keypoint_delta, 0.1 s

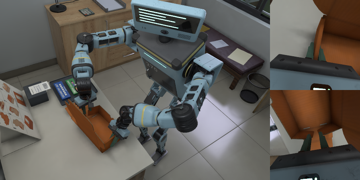R -200 1004 808, 0 100 0, -74 0 -68, 27. L -49 1057 631, -39 84 -38, -69 1 72, 10. Base. Camera 1081, 5 71 70, 100 -8 0

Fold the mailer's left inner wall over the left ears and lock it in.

R498505498506499506499500499 L501527501499495489493494496 B500500500
